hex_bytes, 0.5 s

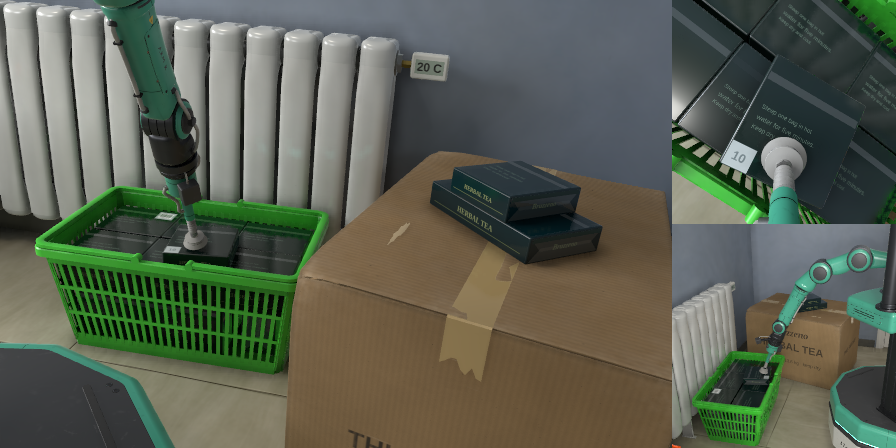R -227 506 1026, 7 94 33, 83 -24 50, 0. Camera 758, 3 40 92, 100 -7 0

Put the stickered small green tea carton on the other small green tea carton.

8078038F27F78067FFFFF
